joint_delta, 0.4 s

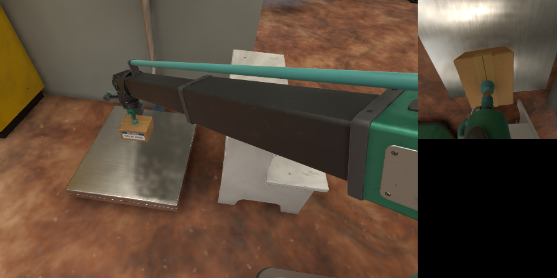R joints -48 65 306 306 0 -65 132, 715 737 260, 0 0 -100, 99 10 0, 0. Torso joints 407. Camera 57 390 957, 66 5 -75, 13 -99 5

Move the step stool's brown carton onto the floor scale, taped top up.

R500504498498500497500500 T474
